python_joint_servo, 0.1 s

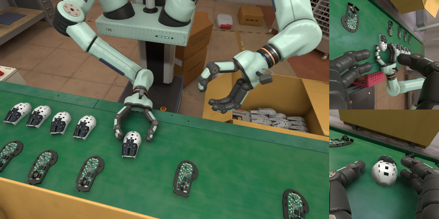R joints 0 94 33 90 26 -97 55, 749 149 23, 98 18 -12, 20 -96 19, 79, tips 0 -54 176, 15 46 178, -15 50 178. L joints 12 39 -31 86 40 84 10, 679 372 200, 43 -70 -57, 5 -61 79, 54, tips 0 39 163, 15 -37 165, -15 -38 165. Torso joints 466. Camera 1076 322 582, -64 -12 -76, -22 98 2
right.servo_j([-0.001, 1.644, 0.571, 1.564, 0.460, -1.688, 0.962])
right.gripper.move(0.079)
right.move_thumb(0.000, -0.054, 0.176)
right.move_index(0.015, 0.046, 0.178)
right.move_middle(-0.015, 0.050, 0.178)
left.servo_j([0.202, 0.681, -0.549, 1.506, 0.695, 1.467, 0.179])
left.gripper.move(0.054)
left.move_thumb(0.000, 0.039, 0.163)
left.move_index(0.015, -0.037, 0.165)
left.move_middle(-0.015, -0.038, 0.165)
torso.move(0.466)

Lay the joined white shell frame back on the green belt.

right.servo_j([0.009, 1.604, 0.598, 1.635, 0.503, -1.722, 0.940])
right.move_thumb(0.000, -0.055, 0.176)
right.move_middle(-0.015, 0.047, 0.178)
left.move_index(0.015, -0.037, 0.164)
left.move_middle(-0.015, -0.037, 0.164)
